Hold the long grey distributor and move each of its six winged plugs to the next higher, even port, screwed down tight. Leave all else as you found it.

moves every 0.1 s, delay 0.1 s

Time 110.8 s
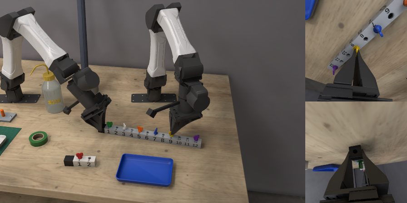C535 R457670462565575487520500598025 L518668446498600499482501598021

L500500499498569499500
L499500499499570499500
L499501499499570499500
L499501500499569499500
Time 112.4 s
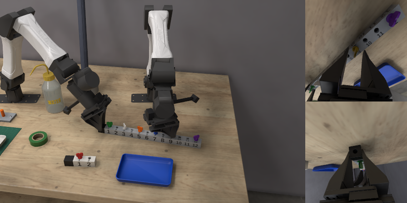C535 R457670462565575487520500598025 L518668446497600499535500406032

L500500500500493500500
L499500500500473500500
L498500499501451501500
L499499499502437501500
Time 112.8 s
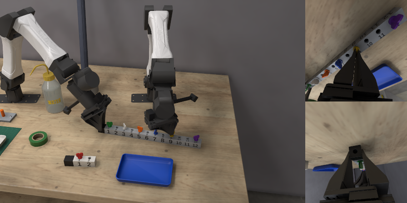C535 R457670462565575487520500598025 L518668446498600499554500416002

L499499499502432501500
L499499498501431501500
L500500498501430501500
L501500499501431501500
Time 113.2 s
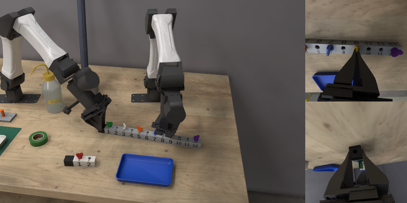C535 R457670462565575487520500598025 L518668446498600499599502486002

L501500499501432501500
L501500499501432502500
L501500500501431502500
L501500500502431501500
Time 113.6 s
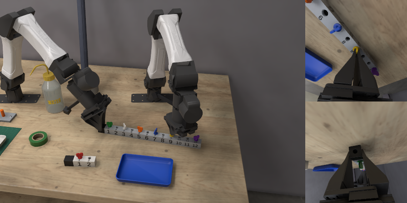C535 R457670462565575487520500598025 L518668446497600498573503568002

L501500501502432501500
L500500500502432501500
L499500500501435501500
L499500500501456501500
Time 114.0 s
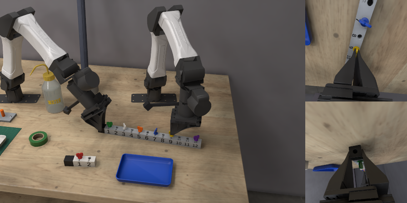C535 R457670462565575487520500598025 L518667446498600498493502600002

L500500500500479501500
hold
hold
L499500500500524500530
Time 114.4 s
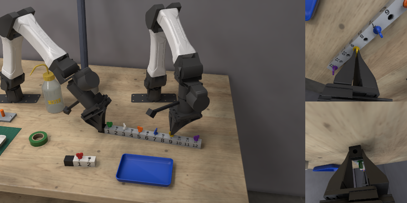C535 R457670462565575487520500598025 L518667446498600498466501594002

L500500500499549499500
L500500500498566499500
L500500500499569499500
L499501500499569499500
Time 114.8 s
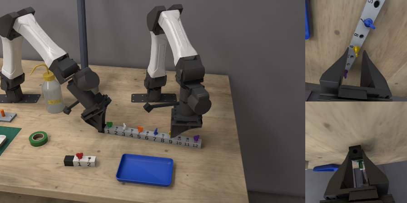C535 R457670462565575487520500598025 L518667446498600498526503597032

L499501500499569499500
L499501500499570499500
L499500500499570499500
L499500500499570499500
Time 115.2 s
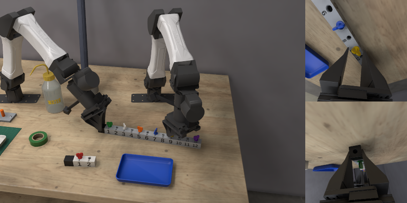C535 R457670462565575487520500598025 L518668446498600498592503540032

L498500500498569499500
L498501500499569500500
L499501501499569499500
L500501501498569499500
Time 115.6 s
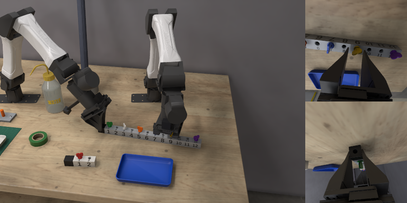C535 R457670462565575487520500598025 L517668446497600499588502453032

L501500501498564499500
L501500500499545500500
L500500500
hold
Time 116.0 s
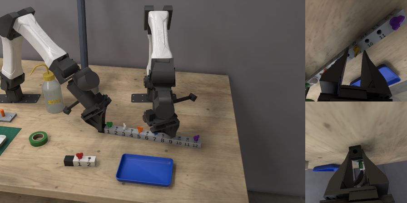C535 R457670462565575487520500598025 L517668446497600499536500407032

hold
L500500500499499500468
L500499499500493500500
L499499499500473500500
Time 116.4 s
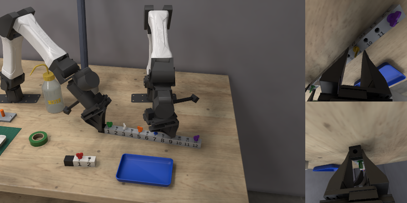C535 R457670462565575487520500598025 L518668446497600499535500406026

L499499498501451501500
L499499498501436501500
L500499498502432501500
L500500499501431501500
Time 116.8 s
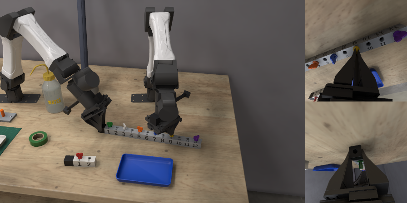C535 R457670462565575487520500598025 L518668446498600499584501445002

L501500499501432501500
L501500499501431501500
L501499499502432501500
L501499499502432502500
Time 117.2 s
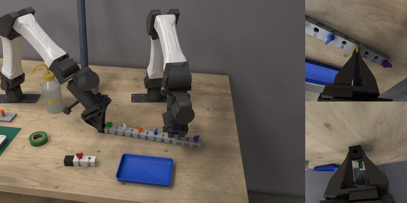C535 R457670462565575487520500598025 L518668446498600498595503531002

L502500500501432501500
L502500500501432501500
L501500500501432501500
L500500500502432501500
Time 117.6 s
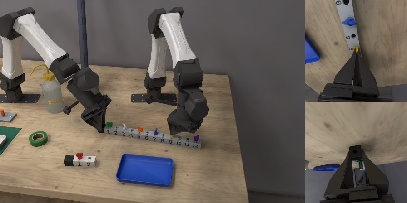C535 R457670462565575487520500598025 L518667446498600498537503593002

L499500500502435501500
L499500500501456501500
L500500500500479500500
hold
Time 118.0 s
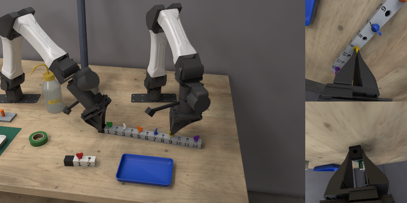C535 R457670462565575487520500598025 L518667446498600498468501595002

hold
L500500500499525500530
L501500500499550499500
L501500500499566499500
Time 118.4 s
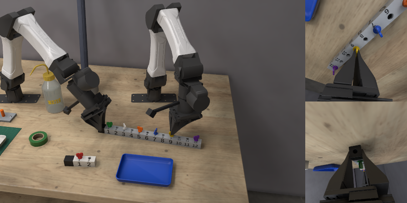C535 R457670462565575487520500598025 L518667446498600498483502599014

L500500500499569499500
L500501500499569499500
L499501499499569499500
L499501500499569499500
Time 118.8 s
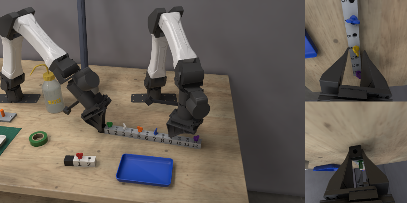C535 R457670462565575487520500598025 L518667446498600498566503575032

L498501500498569499500
L498501500498569499500
L499501500499569499500
L499500501499569499500
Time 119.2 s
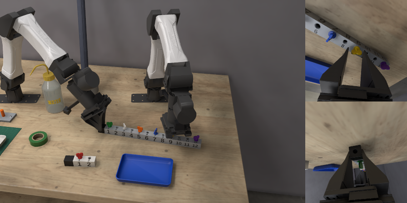C535 R457670462565575487520500598025 L518668446498600498600502496032

L499500500498569499500
L500500501498569499500
L501500500498565499500
L500500500499545500500
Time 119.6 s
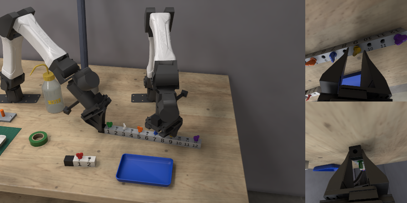C535 R457670462565575487520500598025 L517668446497600499559500420032

hold
hold
L500500500500501500500
hold
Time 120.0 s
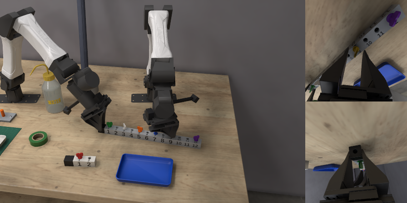C535 R457670462565575487520500598025 L517668446497600499534500406032

hold
L500500500500498500468
L500500500500493500500
L499500499500473500500
L499500498501451501500
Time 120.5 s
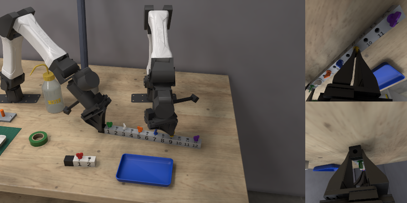C535 R457670462565575487520500598025 L518668446497600499540500408003

L499500498501436501500
L499499498501432501500
L500499498501431501500
L500499499501431501500
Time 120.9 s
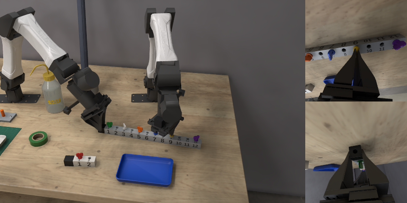C535 R457670462565575487520500598025 L518668446498600499594502465002

L501499499501432501500
L502500499501432501500
L502500499501432501500
L501500500502431501500
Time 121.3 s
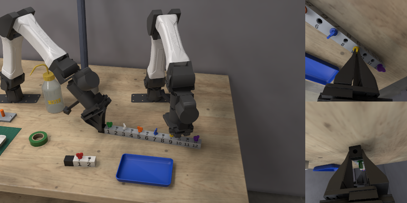C535 R457670462565575487520500598025 L518667446498600498586503550002

L501500500502431501500
L501500500501431501500
L500500500501432501500
L499500500501436501500
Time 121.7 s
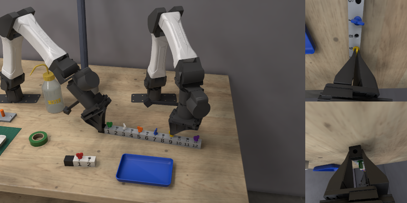C535 R457670462565575487520500598025 L518667446498600498526502596002

L500500500501457501500
L500500500500480501500
hold
L499500500500499500500
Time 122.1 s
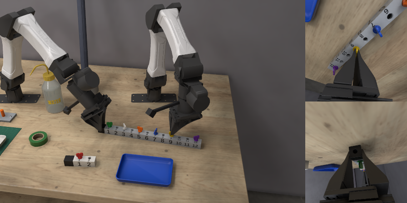C535 R457670462565575487520500598025 L518667446498600498466501594002

hold
hold
L500500499499524500530
L501500499499549500500
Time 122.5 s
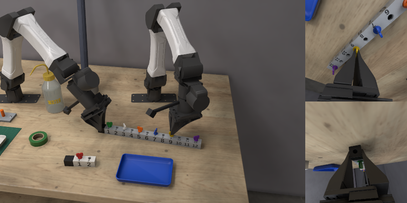C535 R457670462565575487520500598025 L518667446498600498474501597018

L501500499499566499500
L500500500499569499500
L499501500499569499500
L499501500498569499500
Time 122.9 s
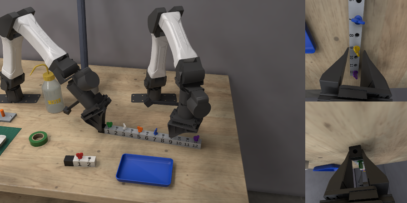C535 R457670462565575487520500598025 L518667445498600498556503583032

L499501501498570499500
L499501501499570499500
L499501501499570499500
L499500500498570499500
